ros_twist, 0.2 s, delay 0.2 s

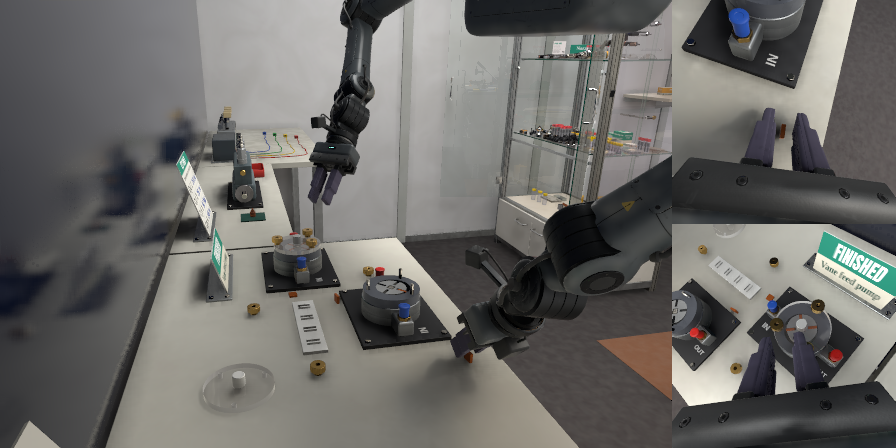R 330 -262 1006, 55 38 -74, 57 -82 0, 23. L 281 175 878, -6 -65 -76, -100 9 -1, 22. Base. Camera 742 681 1299, -41 -85 -33, -90 43 -1

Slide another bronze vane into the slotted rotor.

right_twist: {linear: {x: 0.000, y: 0.000, z: 0.000}, angular: {x: 0.00, y: 0.00, z: 0.00}}
right_gripper: {position: 0.023}
left_twist: {linear: {x: 0.000, y: 0.000, z: 0.000}, angular: {x: 0.00, y: 0.00, z: 0.00}}
left_gripper: {position: 0.000}
cmd_vel: {linear: {x: 0.000, y: 0.000}, angular: {z: 0.00}}
